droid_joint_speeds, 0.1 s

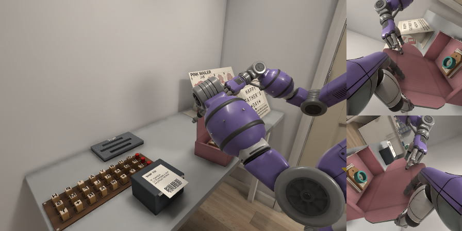R joints 51 24 -14 99 70 -71 -74, 563 -97 176, 55 22 -81, -1 97 26, 32, tips 13 15 124, 15 80 126, 6 43 74, -10 41 66. L joints 51 28 -16 102 71 -68 -71, 559 105 177, 55 -20 -81, -2 97 -25, 33, tips 13 -14 124, 16 -80 125, 6 -44 74, -10 -41 66. Torso joints 461. Base. Camera 252 673 449, 56 -73 -39, -79 -61 1

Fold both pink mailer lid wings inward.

[-0.26, -0.08, 0.00, 0.43, -0.68, 0.24, 0.71, 0.67, 0.012, -0.004, -0.001, 0.000, 0.000, 0.000, 0.000, 0.000, 0.000, 0.000, 0.000, 0.000, -0.23, -0.07, -0.03, 0.42, -0.79, 0.17, 0.79, 0.67, 0.010, -0.004, 0.004, 0.000, 0.000, 0.000, 0.000, 0.000, 0.000, 0.000, 0.000, 0.000, 0.000, 0.000, 0.000, 0.00]
